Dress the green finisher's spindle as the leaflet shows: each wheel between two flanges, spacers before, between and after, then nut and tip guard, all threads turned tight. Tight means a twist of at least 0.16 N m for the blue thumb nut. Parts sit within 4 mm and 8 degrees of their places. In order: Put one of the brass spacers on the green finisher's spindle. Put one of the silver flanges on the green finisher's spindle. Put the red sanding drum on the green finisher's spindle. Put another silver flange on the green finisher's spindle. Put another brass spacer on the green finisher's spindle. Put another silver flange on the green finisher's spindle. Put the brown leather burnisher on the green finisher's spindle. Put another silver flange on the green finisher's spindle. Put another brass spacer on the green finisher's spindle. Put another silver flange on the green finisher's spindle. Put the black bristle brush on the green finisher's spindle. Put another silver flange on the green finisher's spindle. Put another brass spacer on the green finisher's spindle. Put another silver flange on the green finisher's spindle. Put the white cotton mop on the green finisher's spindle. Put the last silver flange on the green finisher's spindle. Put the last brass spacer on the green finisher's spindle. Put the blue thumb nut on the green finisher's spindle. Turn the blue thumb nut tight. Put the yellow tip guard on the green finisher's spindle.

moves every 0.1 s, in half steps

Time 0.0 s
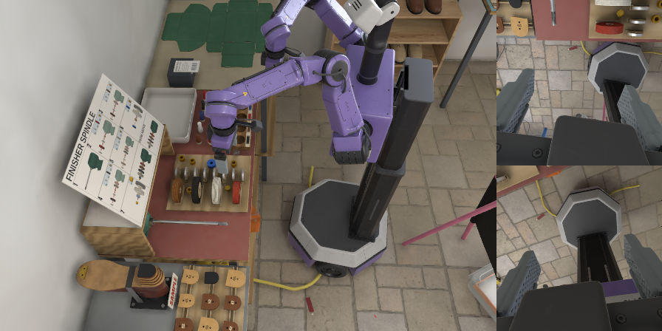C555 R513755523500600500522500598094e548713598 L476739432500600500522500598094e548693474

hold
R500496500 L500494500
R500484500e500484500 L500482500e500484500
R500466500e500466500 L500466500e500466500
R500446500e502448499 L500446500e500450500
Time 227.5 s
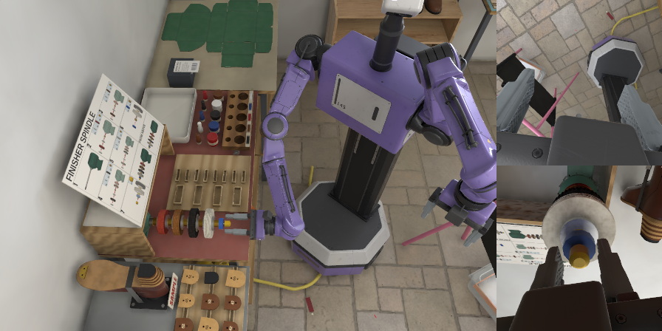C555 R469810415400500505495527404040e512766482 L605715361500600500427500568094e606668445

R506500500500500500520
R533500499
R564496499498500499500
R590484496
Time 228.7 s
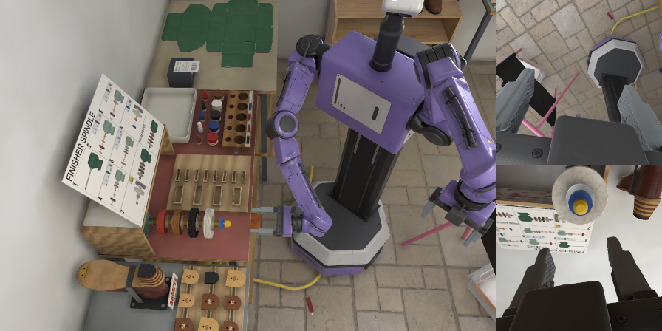C555 R491803414400500505495526404060e518756475 L605715361500600500427500568094e606668445

hold
hold
hold
hold
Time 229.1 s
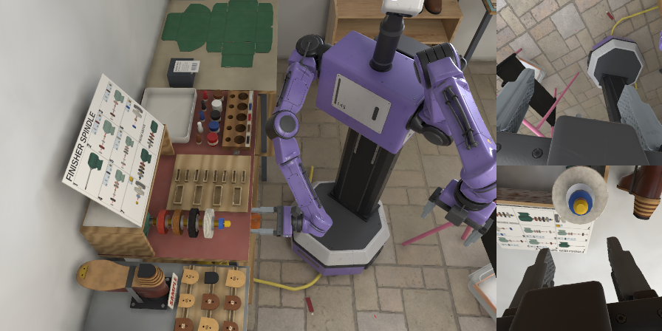C555 R491803414400500505495526404060e518756475 L605714361500600500427500568094e606668445

hold
hold
hold
hold
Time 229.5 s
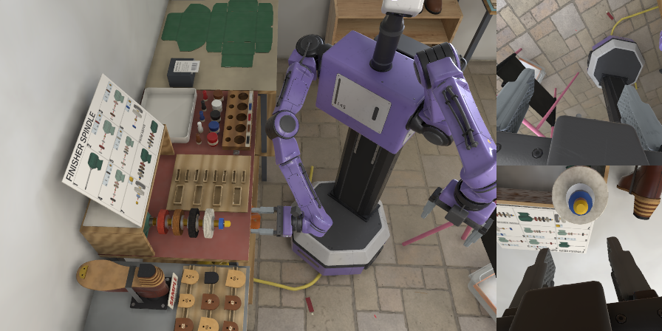C555 R491803414400500505495526404060e518756475 L605714361500600500427500568094e606668445

done
